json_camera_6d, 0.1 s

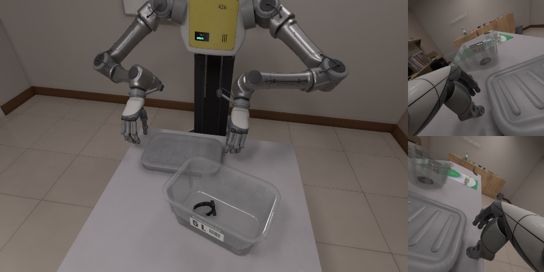R -247 -1 927, 12 88 46, -32 47 -82, 54, tips 13 16 134, 25 86 135, 6 86 135, -11 86 132. L 93 37 896, -23 84 49, -5 -51 86, 33, tips 15 -26 134, 25 -75 135, 6 -75 135, -11 -76 131. Camera 652, 3 -77 -63
{"right": {"position": [-0.247, -0.001, 0.927], "rotation": [0.940, 0.052, -0.336, -0.320, 0.471, -0.822], "gripper": 0.054, "thumb": [0.013, 0.016, 0.134], "index": [0.025, 0.086, 0.135], "middle": [0.006, 0.086, 0.135], "ring": [-0.011, 0.086, 0.132]}, "left": {"position": [0.093, 0.037, 0.896], "rotation": [-0.973, -0.170, -0.155, -0.047, -0.510, 0.859], "gripper": 0.033, "thumb": [0.015, -0.026, 0.134], "index": [0.025, -0.075, 0.135], "middle": [0.006, -0.075, 0.135], "ring": [-0.011, -0.076, 0.131]}}

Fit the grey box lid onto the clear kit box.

{"right": {"position": [-0.252, -0.001, 0.934], "rotation": [0.938, 0.055, -0.343, -0.327, 0.473, -0.818], "gripper": 0.054, "thumb": [0.013, 0.016, 0.134], "index": [0.025, 0.086, 0.135], "middle": [0.006, 0.086, 0.135], "ring": [-0.011, 0.086, 0.132]}, "left": {"position": [0.093, 0.041, 0.899], "rotation": [-0.973, -0.171, -0.156, -0.049, -0.508, 0.860], "gripper": 0.032, "thumb": [0.014, -0.026, 0.134], "index": [0.025, -0.075, 0.135], "middle": [0.007, -0.075, 0.135], "ring": [-0.011, -0.076, 0.131]}}
